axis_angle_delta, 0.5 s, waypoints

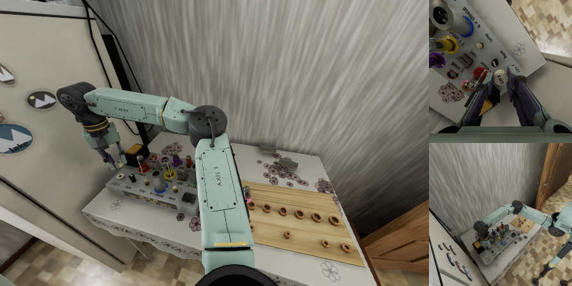R 473 506 178, -1 -1 -100, -80 60 0, 25. Base. Head 20 38. Camera 237 30 566, 74 27 -62, 34 -94 0

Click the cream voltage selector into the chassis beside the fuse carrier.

position: -0.1 4.8 -6.5; rotation: 0.03 -0.02 1.00 12.1; gripper: 1.6
base: 0.0 0.0 0.0
